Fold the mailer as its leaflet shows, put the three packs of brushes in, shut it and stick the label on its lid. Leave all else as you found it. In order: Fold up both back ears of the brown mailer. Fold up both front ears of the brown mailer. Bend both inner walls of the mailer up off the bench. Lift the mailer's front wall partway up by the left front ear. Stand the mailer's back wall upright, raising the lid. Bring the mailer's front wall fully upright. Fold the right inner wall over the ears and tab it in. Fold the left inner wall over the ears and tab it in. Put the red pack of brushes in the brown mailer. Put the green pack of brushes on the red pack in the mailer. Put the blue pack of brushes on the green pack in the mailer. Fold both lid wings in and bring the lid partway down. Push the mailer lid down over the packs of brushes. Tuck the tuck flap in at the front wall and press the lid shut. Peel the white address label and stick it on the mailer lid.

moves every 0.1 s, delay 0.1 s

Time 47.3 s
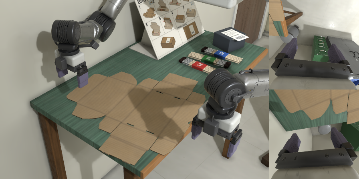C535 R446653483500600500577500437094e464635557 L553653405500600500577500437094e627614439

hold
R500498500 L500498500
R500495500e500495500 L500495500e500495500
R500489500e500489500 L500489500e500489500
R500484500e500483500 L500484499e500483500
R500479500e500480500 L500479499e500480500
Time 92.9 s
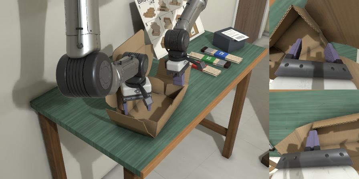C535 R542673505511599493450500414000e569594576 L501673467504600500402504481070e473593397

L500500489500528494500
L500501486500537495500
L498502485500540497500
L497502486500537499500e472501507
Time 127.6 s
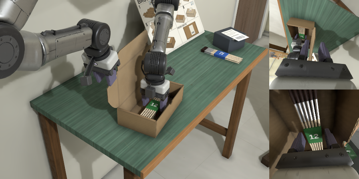C535 R518681485501600499588499452060e532605560 L478636457514596524413500549031e434566378

R516459518500509500500e517493528
R529476533500515500500e529489536
R537492546500520500500e541483542
R543500552500524500500e548478544
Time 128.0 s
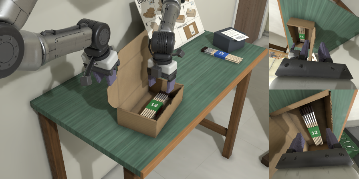C535 R526668495501600499579499439066e540602571 L478636457514596524413500549031e434566378

R543501553500525500500e548472542
R542502552500524500500e545469539
R542501552500524500500e541465536
R542501553501524500500e538463534
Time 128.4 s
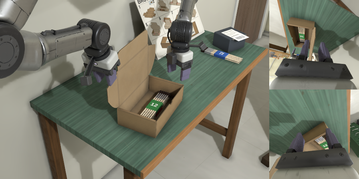C535 R544668517500600499553499415066e559591589 L478636457514596524413500549031e434566378

R542501552500524500500e535460530
R542502552500524500500e531460527
R542501552500524500500e527460524
R542501552500524500500e524461521
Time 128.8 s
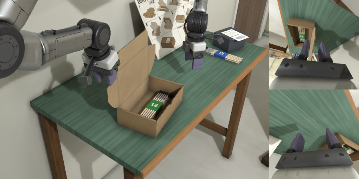C535 R562669539500600499520499402066e574575602 L478636457514596524413500549031e434566378

R542501552500524500500e521462517
R542501552500524500500e517465514
R541501551500524500500e515468511
R541501551500524500500e513471509
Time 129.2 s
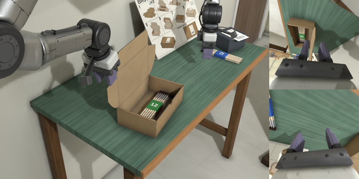C535 R580669561500600499484499401066e583559610 L478636457514596524413500549031e434566378

R542501551500524500500e511476506
R541501551501524500500
R539501549501523499500
R532500540500519499500
